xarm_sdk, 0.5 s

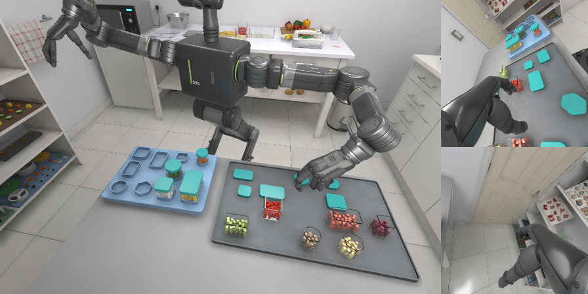R 411 -336 371, 0 0 -100, 94 -34 0, 96, tips 15 -12 123, 21 106 124, 4 106 125, -13 107 122, -28 104 102. L 311 551 122, 0 0 -100, -60 80 0, 72, tips 15 -3 124, 24 -90 125, 7 -91 125, -10 -40 66, -21 -39 59. Base. Camera 832 528 644, -66 -39 -65, -51 86 0
right.set_servo_cartesian([411.0, -335.7, 370.9, -180.0, -0.1, 69.9])
right.set_gripper_position(850)
right.move_thumb(15.0, -12.0, 123.1)
right.move_index(21.1, 105.7, 124.2)
right.move_middle(4.0, 106.3, 125.3)
right.move_ring(-12.5, 106.7, 121.6)
right.move_little(-28.1, 104.4, 102.2)
left.set_servo_cartesian([311.5, 551.2, 121.6, -179.8, 0.1, -142.9])
left.set_gripper_position(636)
left.move_thumb(15.2, -3.4, 124.3)
left.move_index(23.8, -89.8, 125.4)
left.move_middle(6.8, -90.5, 125.1)
left.move_ring(-9.9, -39.9, 66.0)
left.move_little(-21.2, -38.7, 59.3)
base.move(0.0, 0.0, 0.0)

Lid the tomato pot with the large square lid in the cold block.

right.set_servo_cartesian([411.0, -335.4, 370.9, -180.0, 0.0, 69.9])
right.move_thumb(14.9, -12.0, 123.1)
left.set_servo_cartesian([246.1, 636.0, 91.3, -180.1, 0.2, -159.9])
left.set_gripper_position(635)
left.move_thumb(15.4, -3.5, 124.3)
left.move_index(23.8, -90.5, 125.2)
left.move_middle(6.7, -90.5, 125.0)
left.move_ring(-10.0, -40.0, 66.2)
left.move_little(-21.0, -38.7, 59.3)
